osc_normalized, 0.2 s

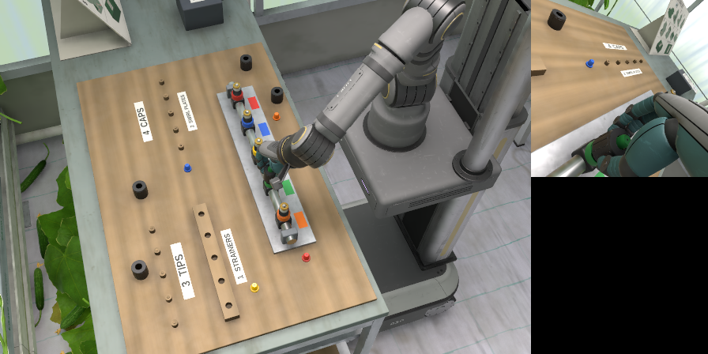R 394 76 92, 1 1 -100, 34 -94 -1, 22, tips 12 19 104, 20 55 105, 4 54 105. Base. Camera 626 767 1135, -17 -54 -82, -95 30 0

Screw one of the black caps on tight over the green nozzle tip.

[-0.001, 0.003, -0.007, 0.000, 0.002, -0.697, 0.81, 0.000, 0.000, 0.000, 0.000, 0.000, 0.000, 0.000, 0.000, 0.000, 0.000, 0.000, 0.000]
